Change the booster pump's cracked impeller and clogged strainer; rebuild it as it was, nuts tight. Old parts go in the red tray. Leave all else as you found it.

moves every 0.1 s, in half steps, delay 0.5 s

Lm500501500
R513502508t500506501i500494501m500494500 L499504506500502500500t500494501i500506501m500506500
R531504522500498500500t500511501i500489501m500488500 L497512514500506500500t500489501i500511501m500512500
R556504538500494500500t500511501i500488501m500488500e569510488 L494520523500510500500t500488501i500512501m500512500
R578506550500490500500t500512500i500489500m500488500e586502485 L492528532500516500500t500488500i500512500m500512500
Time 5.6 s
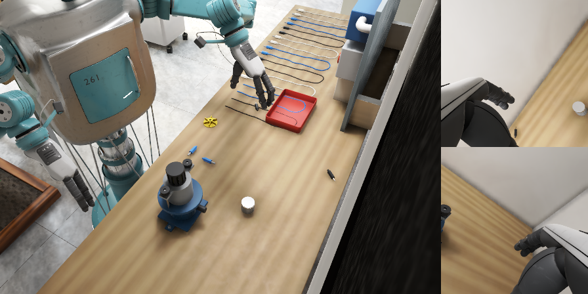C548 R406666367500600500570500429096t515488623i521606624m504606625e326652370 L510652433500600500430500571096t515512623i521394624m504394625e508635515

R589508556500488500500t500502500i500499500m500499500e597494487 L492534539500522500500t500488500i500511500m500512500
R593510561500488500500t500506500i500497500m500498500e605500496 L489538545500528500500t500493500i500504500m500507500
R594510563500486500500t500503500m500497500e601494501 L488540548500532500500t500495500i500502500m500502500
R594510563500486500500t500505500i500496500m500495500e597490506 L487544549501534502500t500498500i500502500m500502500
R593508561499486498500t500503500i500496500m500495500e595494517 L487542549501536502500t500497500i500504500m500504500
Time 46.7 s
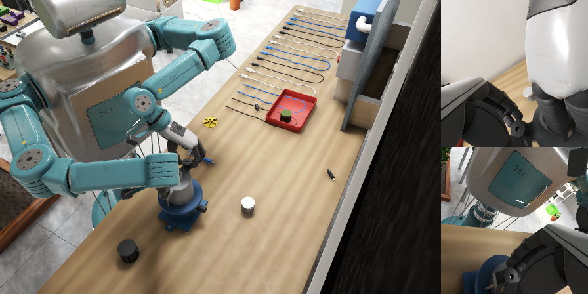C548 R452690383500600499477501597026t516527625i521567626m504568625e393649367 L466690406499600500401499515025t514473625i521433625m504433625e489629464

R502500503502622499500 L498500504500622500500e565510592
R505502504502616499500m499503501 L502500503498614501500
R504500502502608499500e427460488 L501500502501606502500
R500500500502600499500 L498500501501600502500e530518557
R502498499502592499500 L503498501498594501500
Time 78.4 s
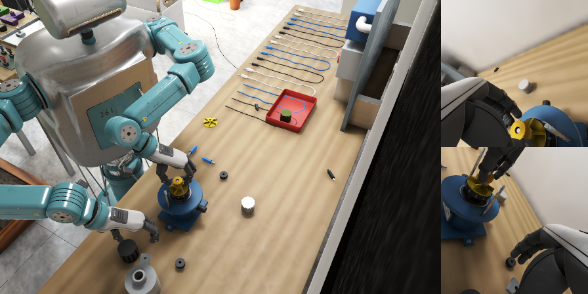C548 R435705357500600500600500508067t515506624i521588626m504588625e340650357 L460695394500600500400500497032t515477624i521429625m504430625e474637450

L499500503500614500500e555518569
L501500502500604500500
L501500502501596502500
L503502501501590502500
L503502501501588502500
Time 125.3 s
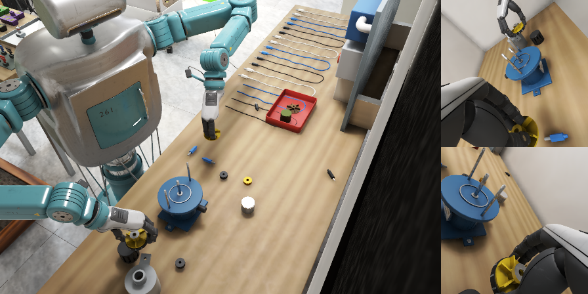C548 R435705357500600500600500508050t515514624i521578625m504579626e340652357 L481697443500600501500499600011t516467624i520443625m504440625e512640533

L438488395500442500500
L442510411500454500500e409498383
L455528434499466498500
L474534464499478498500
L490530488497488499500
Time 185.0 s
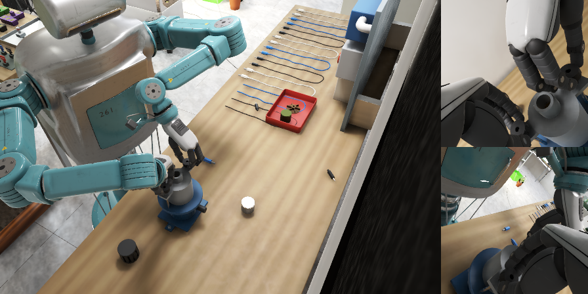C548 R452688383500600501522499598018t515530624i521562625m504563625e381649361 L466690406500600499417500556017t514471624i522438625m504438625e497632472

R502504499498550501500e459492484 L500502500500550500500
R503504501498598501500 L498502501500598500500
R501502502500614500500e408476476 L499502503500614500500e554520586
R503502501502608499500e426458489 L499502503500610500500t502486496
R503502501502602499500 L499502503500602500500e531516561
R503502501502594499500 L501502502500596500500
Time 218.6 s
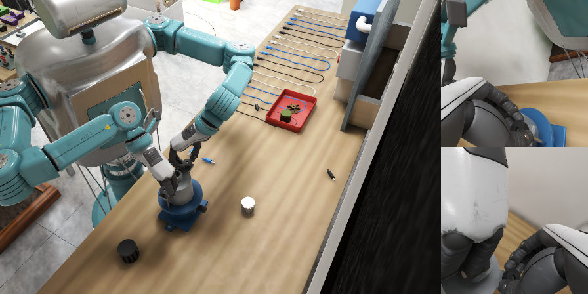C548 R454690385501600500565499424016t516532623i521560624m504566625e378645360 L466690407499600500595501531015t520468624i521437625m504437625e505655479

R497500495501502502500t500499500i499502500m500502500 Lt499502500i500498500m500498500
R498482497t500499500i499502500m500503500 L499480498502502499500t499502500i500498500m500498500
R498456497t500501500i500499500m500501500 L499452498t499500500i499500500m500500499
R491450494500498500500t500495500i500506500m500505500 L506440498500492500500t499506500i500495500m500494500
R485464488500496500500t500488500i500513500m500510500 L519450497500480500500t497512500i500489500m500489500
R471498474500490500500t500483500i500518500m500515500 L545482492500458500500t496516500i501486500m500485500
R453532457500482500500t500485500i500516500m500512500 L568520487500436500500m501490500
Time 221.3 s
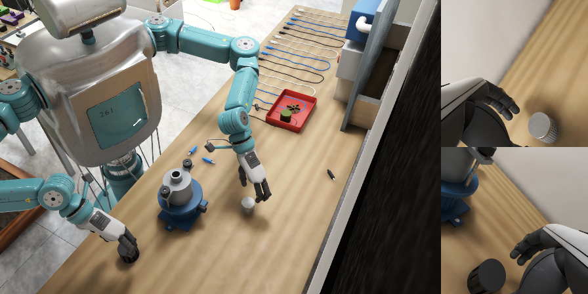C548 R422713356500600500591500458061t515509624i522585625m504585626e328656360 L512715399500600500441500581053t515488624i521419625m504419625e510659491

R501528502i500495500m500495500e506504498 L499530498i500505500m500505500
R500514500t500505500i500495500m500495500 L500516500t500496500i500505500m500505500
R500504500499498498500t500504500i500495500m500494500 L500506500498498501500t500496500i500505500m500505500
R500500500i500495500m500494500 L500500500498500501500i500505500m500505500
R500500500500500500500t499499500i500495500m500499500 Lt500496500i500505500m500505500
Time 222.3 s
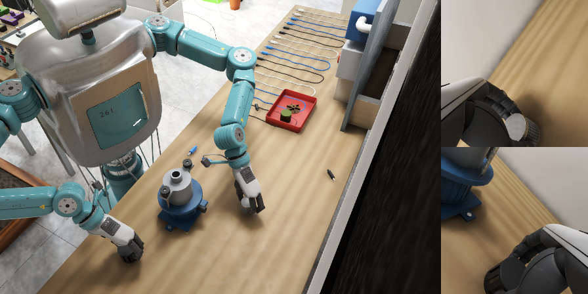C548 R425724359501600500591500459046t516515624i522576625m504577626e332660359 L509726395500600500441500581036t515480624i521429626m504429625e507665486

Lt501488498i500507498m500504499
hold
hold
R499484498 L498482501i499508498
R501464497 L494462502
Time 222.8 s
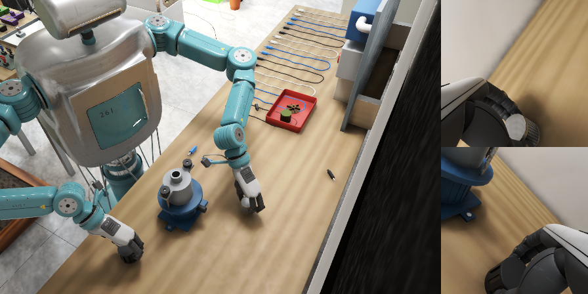C548 R425724359500600500591500458043t516518624i521576625m504577625e332660359 L509726395500600500441500580033t515479624i521431625m504430625e507666486

R503440491500496500500 L478438500500502500500e504462499
R506426484500490500500 L457422500500504500500
R507428478500490500500 L438414500500506500500
R506442480500492500500 L423414500500506500500
R504466488 L419414500503506501500t501487497
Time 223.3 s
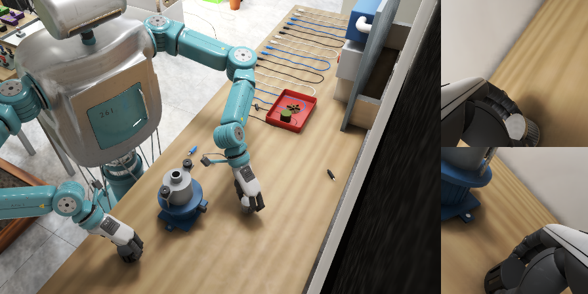C548 R425722359500600500591500458043t515517624i521575625m503576626e332660359 L509724395500600500441500580033t515478624i521431625m504430625e507665486

R501488494500498500500 L416412500503506501500t502486497i500509498m501505499e488450474
L416414500500506500500t502484496i500511497m501506498e485444474
L415416501500508500500t501486497i499510498m500505498e480448470
L413420502500508500500t501489498i499508499m500504499
L412428500501506502500i499507498
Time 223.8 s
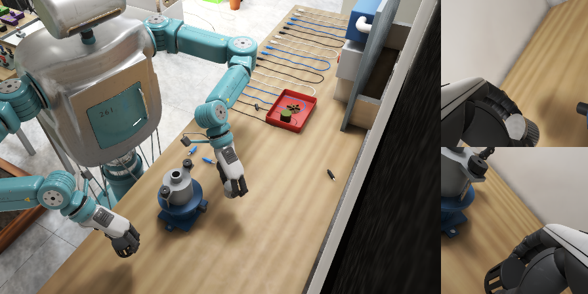C548 R427706355501600500594500465043t515517624i521575625m503576626e331654359 L494703395500600499444501583033t515478624i521431625m504430625e508655485

L416452500501504502500i500508498
L428478499
L455502501500502500500
L481516500500502500500
L496514501
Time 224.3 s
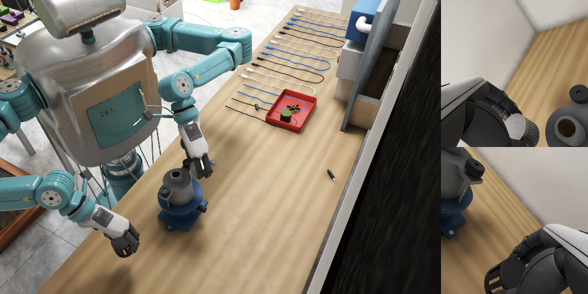C548 R427705355500600500594500465043t515517624i521575625m503576626e331654359 L472682395500600499449501586033t516478624i521431626m504430625e503642477

hold
hold
L499508496
L500514493t500490498i499507499
L501518494t500491498i499506499
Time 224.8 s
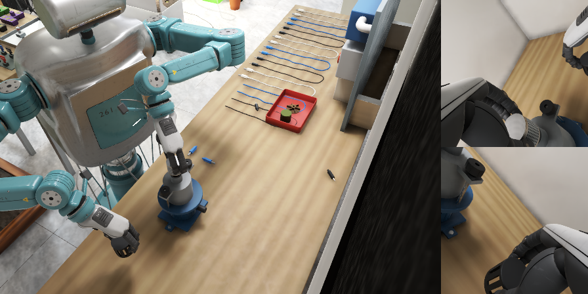C548 R427705355500600500594500465043t515517624i521575625m503576626e331654359 L459679395500600500451500587033t516478624i521431625m504430625e498639470

L501520497m500503499
L500526500
L500528500t500491499e503508501
L500524500t500492499
R500498500 L500518500
hold
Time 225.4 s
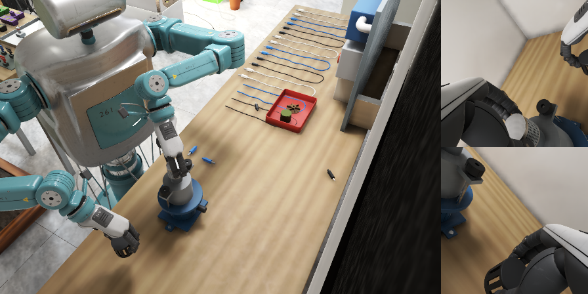C548 R427705355500600500594500465043t515517624i521575625m503576626e331654359 L459682394500600500451500587033t516479624i521431626m504430625e497641469

hold
L500504500t500490498
Lt501488498i500506498
Lt501487497i500507498m501504499
Lt500494499i500504499m500502499
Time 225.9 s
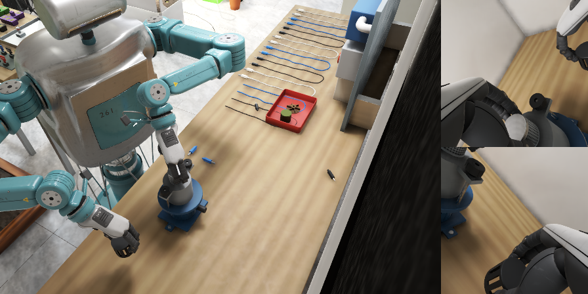C548 R427705355500600500594500465043t515517624i521575625m503576626e331654359 L459688394500600500451500587034t515479624i521431626m504430625e498643469

L500502500500498500500t500501500i500500501m499500500
Lt500501500i500499500m500499500
L500502500502500499500t500502500i500498500m500498500
R507490507 L500488500500502500500t500502500i500498500m500497500
R519472521500502500500 L500460500t500503500i500497500m500497500
R532450539500504500500 L503440505500500500500t500508500i500490500m500492500
R542432554500506500500e554470488 L507438510t500506500m500492500
R549422561500508500500e569460488 L526454529500496500500t500503500
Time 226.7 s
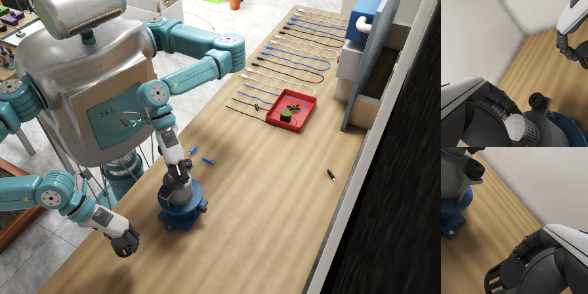C548 R427705355500600500594500465043t515517624i521575625m503576626e331654359 L459688394500600500450500587036t515481624i521430626m504429625e498643469

R552418564500510500500 L549476556500492500500
R557420568500510500500 L567494580500486500500e550500580
R559422572500510500500 L575506589500484500500e547502591
R562432577500510500500 L578514594500482500500
R565446582500510500500 L580518596502482499500
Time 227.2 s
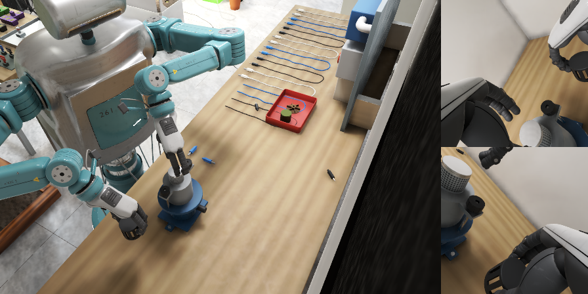C548 R434694363501600500592500462043t515517624i521575625m503576626e338651357 L460677396500600500451500587052t515488624i521420626m504420625e498638470

R563464578500508500500 L578516594503482501500
R557482568500506500500 L577514593503484501500
R540498550500504500500 L569514584500486500500e512514609
R522514526 L557512568500490500500
R507518507 L536506544
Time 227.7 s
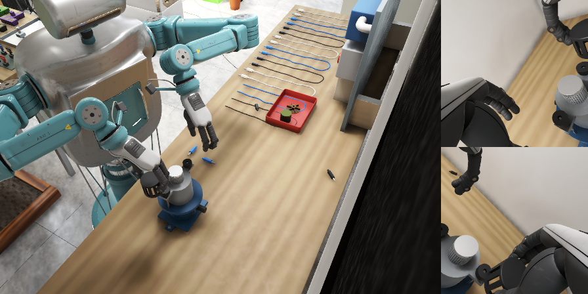C548 R449674382500600500588500453043t515517624i521575625m503576626e361639357 L478677417500600499439501580053t515488624i521419626m504419625e509638491

L515502519502498499500
hold
hold
hold
R501506502
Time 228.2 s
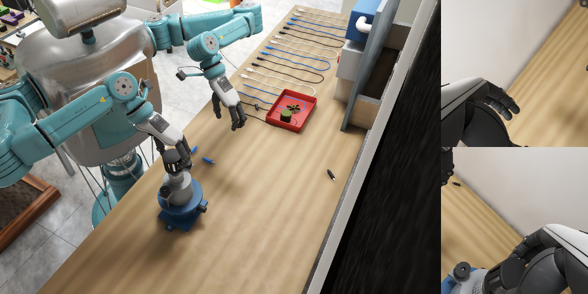C548 R460672395500600500586500450043t515517624i521575625m503576626e380634363 L496680439500600499430500572053t515488624i521419626m504419625e514643519

R499512503
R499520503e504502502
R500526500
R500538500
R500546500500502500500
R500542500
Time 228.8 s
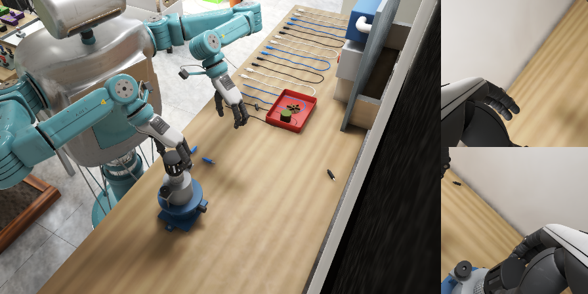C548 R460674395500600500586500450043t515517624i521575625m503576626e381635363 L497680440500600500430500571053t515488624i521419626m504419625e514644522

R500530500
R500514500
hold
R500504500 L502502499
hold
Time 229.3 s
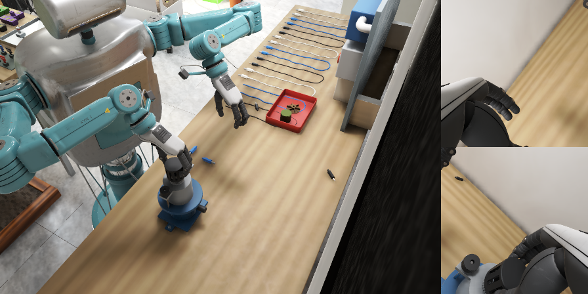C548 R460682396500600500586500449043t515517624i521575625m503576626e381638362 L497680440500600500430500571053t515488624i521419626m504419625e514644522

hold
R500504500498498501500t502532491i499481496m501488497 L500500500
R500506500t504546481i499470490m501483494
R499512498t505548480i499469490m501482494
R499520498t505549479i498468489m501480494
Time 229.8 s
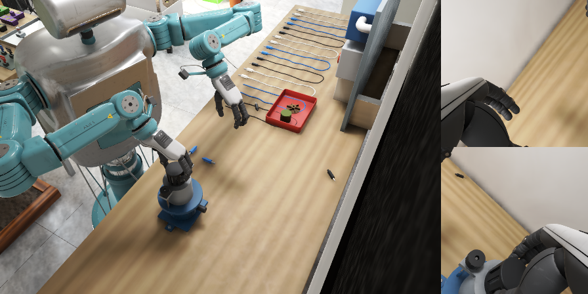C548 R460685396500600500586500449043t515517624i521575625m503576626e381640362 L497680440500600500430500571053t515488624i521419626m504419625e514644522

R499528498501502502500
R501536497
R499536496
hold
hold
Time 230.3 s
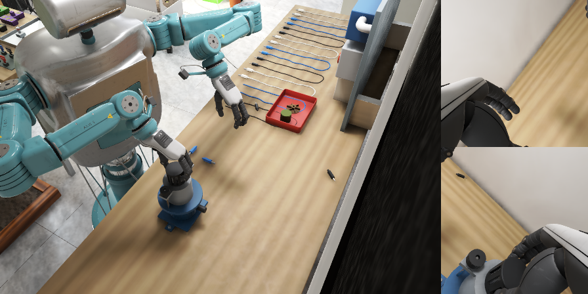C548 R460685396501600499586499450041t515519624i522574625m504576625e381640362 L497680440500600500430500571053t515488624i521419626m504419625e514644522

R497522495
R497512495
R498502497
R498494497e498488501
R498492497
hold
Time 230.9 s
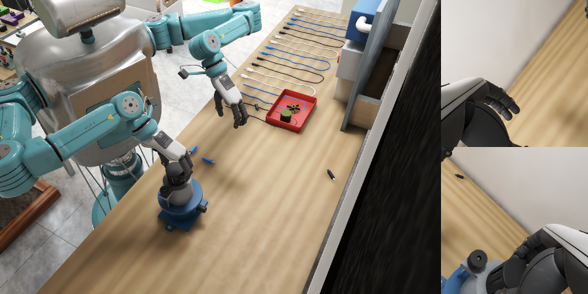C548 R460686396502600499586498449041t515518624i519574625m503575625e381641362 L496680440500600500430500571053t515488624i521419626m504419625e514644522

R498494497500500500500
hold
hold
Rt502527493i501483496m501490497
R498494497500500500500t499500500i500499500m500499500
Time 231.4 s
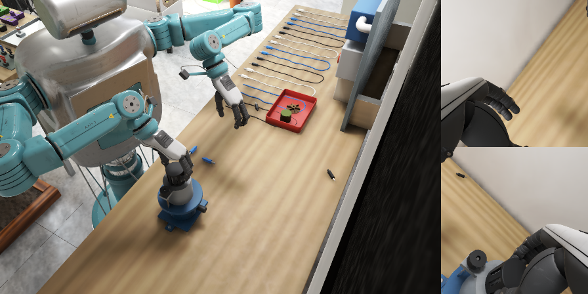C548 R460686396500600500586500449041t515518624i519574625m503575625e381640362 L497681440500600500430500571053t515488624i521419626m504419625e514644522

Rt500499500i499501500m500501500
Rt500499500i499501500m500501500
Rt500499500i499501500m500502500
R499492498t499498500i500502500m500502500
R499470498t499492499i500509500m500508500
R497444499501498502500t499490499i501513500m501510500
R487436492500494500500t500494500i502508500m501506500
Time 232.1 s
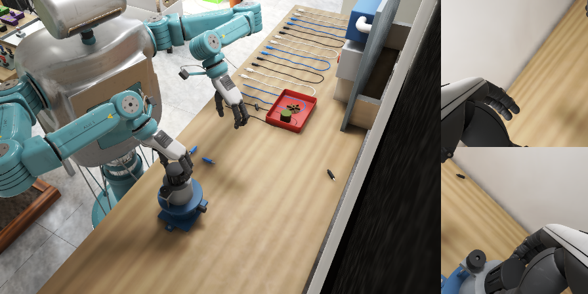C548 R460685396501600500587499450046t516516625i519576625m503577626e381640362 L497680440500600500430500571053t515488624i521419626m504419625e514644522

R471444481500490500500t500499500i502501500m501501499
R436462461500482500500i501497500
R408476443500472500500e373510471
R391488432501468502500t500501500
R391492435501466502500
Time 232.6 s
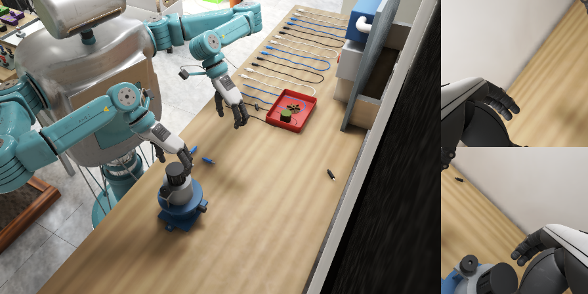C548 R460677395500600500587500451064t515507624i520587625m504586626e380637362 L497680440500600500430500571053t515488624i521419626m504419625e514644522

R406498444500472500500
R431498457500482500500
R462498475
R487500492499498503500
hold
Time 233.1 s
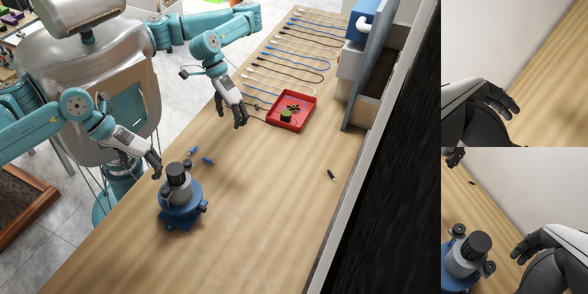C548 R439669383500600500595500470063t515508624i521585625m504585625e356637357 L497680440500600500430500571053t515488624i521419626m504419625e514644522

hold
R500500500500500500500
hold
hold
hold
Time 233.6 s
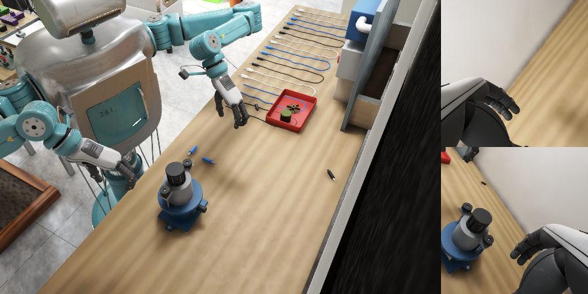C548 R427669375500600500598500481063t515508624i521585625m504585625e336642358 L497681440500600500430500571053t515488624i521419626m504419625e514644522

hold
hold
hold
hold
hold
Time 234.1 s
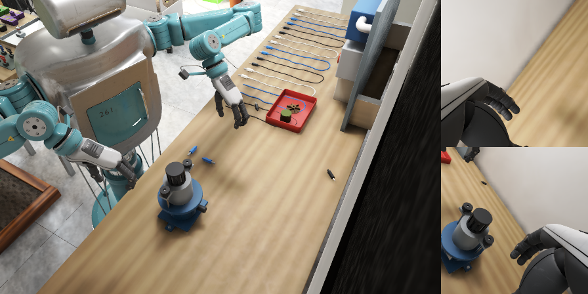C548 R427669375500600500598500481063t515508624i521585625m504585625e336642358 L497680440500600500430500571053t515488624i521419626m504419625e514644522

hold
hold
hold
hold
hold
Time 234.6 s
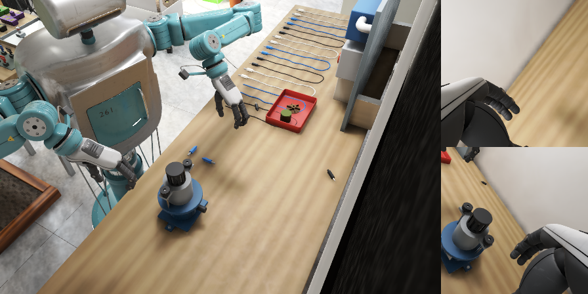C548 R427669375500600500598500481063t515508624i521585625m504585625e336642358 L497680440500600500430500571053t515488624i521419626m504419625e514644522

done
